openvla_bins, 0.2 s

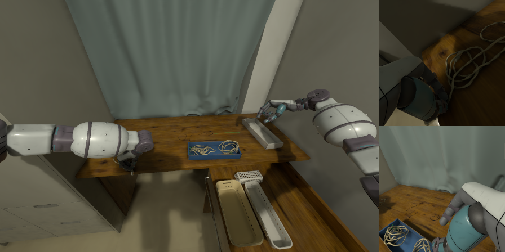R 436 -48 749, -66 71 24, -40 -60 69, 16, tips 21 33 153, 23 84 155, 9 54 93. L -343 240 751, -3 81 59, 100 0 6, 0, tips 22 -56 152, 30 -75 153, 6 -64 154. Base. Head 0 35. Camera 751, 0 -81 -58

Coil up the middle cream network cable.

128 128 128 128 128 128 35 128 128 128 128 128 128 128 128 128 129 126 126 128 128 128 0 128 128 128 128 128 128 128 128 128 128 128 128 128 128
